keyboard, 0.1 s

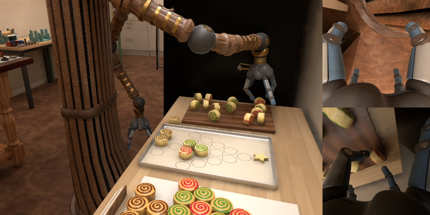R 511 480 1327, 14 99 1, 99 -14 9, 57, tips 0 -39 179, 143 0 160, 0 39 179, -146 0 158. L -150 918 1645, -1 100 0, -63 0 -77, 195, tips 0 110 179, 110 0 179, 0 -110 179, -110 0 179. Base. Camera 1442, 0 38 93, 100 0 0

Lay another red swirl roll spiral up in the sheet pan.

R> d1 f8 s1
